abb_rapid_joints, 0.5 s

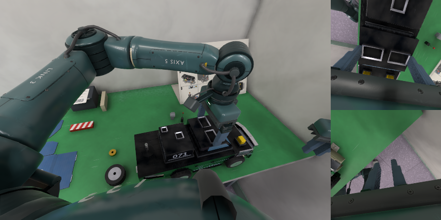R joints 96 71 -103 103 -91 82 31, 432 -381 114, 1 -1 -100, 0 -100 1, 23. L joints 95 10 -89 100 -85 91 29, 378 -38 184, 1 -1 -100, 87 49 0, 98. Torso joints 382. Base. Head 16 46. Camera 105 22 511, 67 19 -71, 27 -96 0
T_ROB_R: MoveAbsJ [95.8,71.4,-103.5,102.9,-90.7,81.5,31.4], vmax, fine, tool0;
T_ROB_R: g_MoveTo 23.4;
T_ROB_L: MoveAbsJ [94.9,9.8,-88.9,99.6,-85.2,90.8,29.1], vmax, fine, tool0;
T_ROB_L: g_MoveTo 97.8;
Set_torso [381.7];
Set_base [0.0,0.0,0.0];
Set_head [15.6,45.7];

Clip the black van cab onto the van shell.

T_ROB_R: MoveAbsJ [96.0,71.4,-103.4,102.8,-90.5,81.8,31.3], vmax, fine, tool0;
T_ROB_L: MoveAbsJ [94.4,9.9,-89.3,99.7,-85.5,90.4,29.1], vmax, fine, tool0;
T_ROB_L: g_MoveTo 88.0;
Set_torso [380.2];
Set_base [0.0,-0.1,0.0];
Set_head [15.5,45.7];
